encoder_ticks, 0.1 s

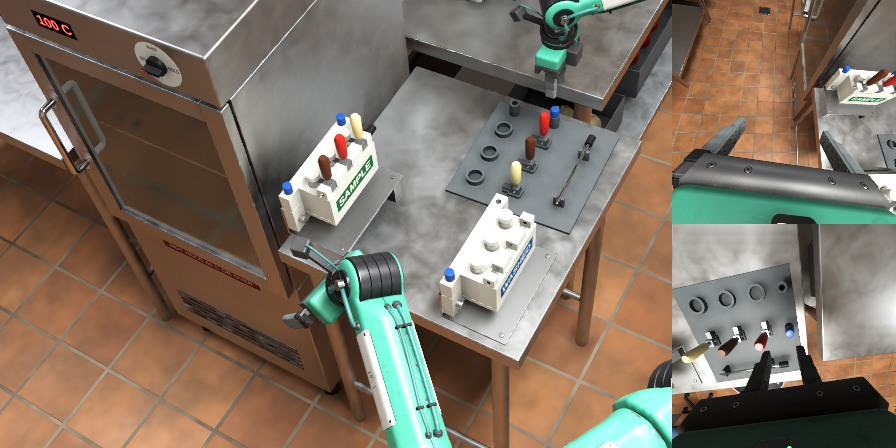R joints 115 43 -122 92 -71 76 -148, 635 -278 986, -1 1 -100, 17 -99 -1, 36. L joints 115 76 -93 110 80 -75 36, 611 442 1167, 64 0 -77, 0 -100 0, 110. Torso joints 601. Camera -56 895 2398, 47 -37 -80, -75 -64 -15
3354,2532,665,3095,1235,2908,368,36,3362,2908,984,3296,2962,1198,2455,110,601

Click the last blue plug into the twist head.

3343,2540,652,3088,1225,2893,353,36,3362,2908,984,3296,2962,1198,2455,110,601
